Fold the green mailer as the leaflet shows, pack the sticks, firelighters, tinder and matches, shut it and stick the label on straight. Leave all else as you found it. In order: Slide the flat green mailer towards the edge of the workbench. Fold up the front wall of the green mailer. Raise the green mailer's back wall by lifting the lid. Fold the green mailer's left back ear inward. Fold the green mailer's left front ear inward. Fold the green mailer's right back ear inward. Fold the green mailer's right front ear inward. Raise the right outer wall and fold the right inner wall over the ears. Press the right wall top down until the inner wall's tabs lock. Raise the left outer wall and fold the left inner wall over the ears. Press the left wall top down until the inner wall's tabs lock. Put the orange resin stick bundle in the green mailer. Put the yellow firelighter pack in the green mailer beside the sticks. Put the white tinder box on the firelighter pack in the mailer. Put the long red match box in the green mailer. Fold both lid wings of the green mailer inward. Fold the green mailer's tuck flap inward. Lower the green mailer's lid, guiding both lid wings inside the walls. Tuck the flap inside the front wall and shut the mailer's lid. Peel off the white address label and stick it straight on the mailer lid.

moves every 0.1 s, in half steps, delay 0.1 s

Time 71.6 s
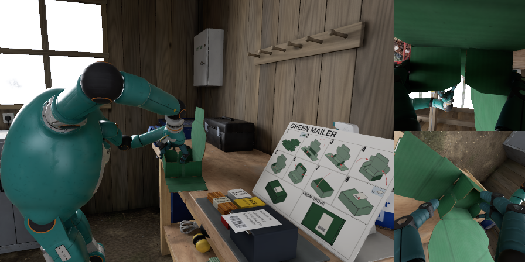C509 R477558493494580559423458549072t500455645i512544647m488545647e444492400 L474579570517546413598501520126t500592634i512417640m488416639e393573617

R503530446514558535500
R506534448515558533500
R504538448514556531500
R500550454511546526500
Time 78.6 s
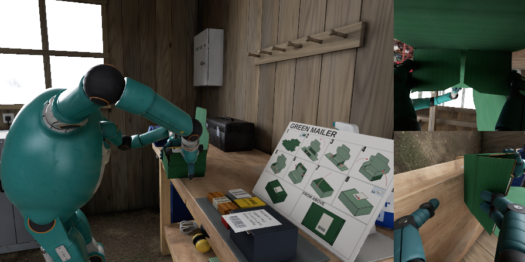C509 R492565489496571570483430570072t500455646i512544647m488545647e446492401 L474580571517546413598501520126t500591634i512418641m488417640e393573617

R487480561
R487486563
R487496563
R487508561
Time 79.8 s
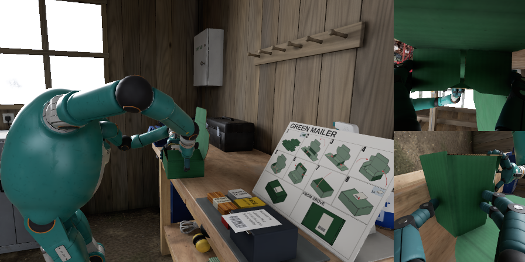C509 R487569515490567574484426565074t500455646i512547647m488545647e459498414 L474580571517546413598501520126t500591634i512418641m488417640e393573617

Rt500504500i500497500m500496500
R503502503493498498500t500511500i500489500m500488500
R504502505484498497500t500512500
R503502503477500495500t500510500i500488500m500488500
R501502502471500495500t500498500i500489500m500495500
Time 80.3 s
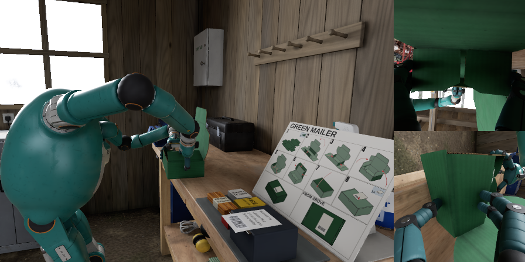C509 R487569516491572569483431570059t500463646i512540647m488538647e460493418 L474580571517546413598501520126t500591634i512418641m488417640e393573617

R501504502468500494500i500495500m500495500
R501508502468502494500i500495499m500495499
R499510503468502494500t500502499i500499499m500499499e509446565
R499510504466500492500t500509499i500495499m500495499
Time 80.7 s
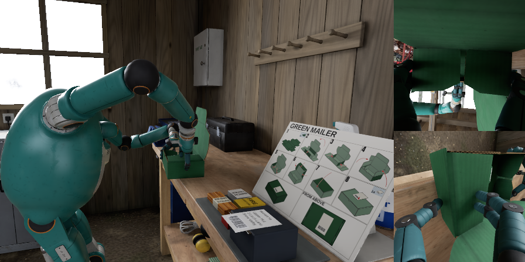C509 R487570516494584553481447582057t500461646i512536647m488534647e462486426 L474580570517546413598501520126t500591634i512418641m488417640e393573617

R499512504466500492500
R499512504468500494500
R501508502480500496500e505488540
R501504502491500499500
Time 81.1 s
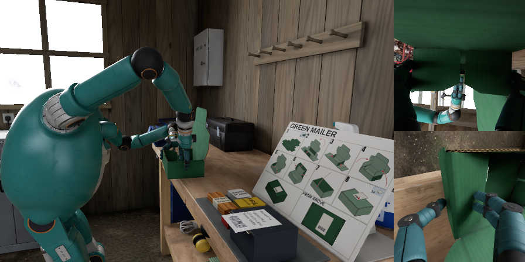C509 R487572517499595532478469593046t500469645i512533646m488531646e463476441 L474580570517546413598501520126t500592634i512418641m488417640e393573617

Rt500499501i500498501m500500501
hold
Ri500497501
Ri500497500
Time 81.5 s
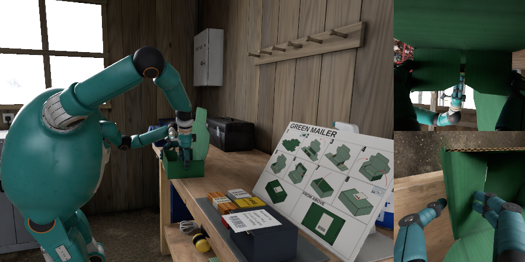C509 R488572517500596528478473594046t500469646i512532647m488531647e463476442 L474580570517546413598501520126t500592634i512418641m488417640e393573617

R498506501493500498500t500506500i500499500
R499510503478500497500i500500499
R497514505469500495500t500506500e507494561
R497516505470500493500t500506500e509502558
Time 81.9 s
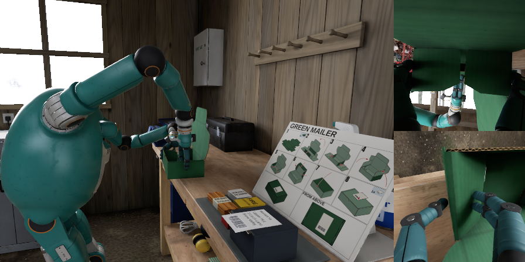C509 R488573517502598518478483596041t500473646i512532646m488531647e464474450 L474580570517546413598501520126t500592634i512418641m488417640e393573617

R499518503479500494500t500506498i500496500m500494499e506504544
R499518498490498495500i500495500e505506522
R499518496496498495500t500505498i500494500m500493499e506510504
R498522494498500494500t500505499e506512500
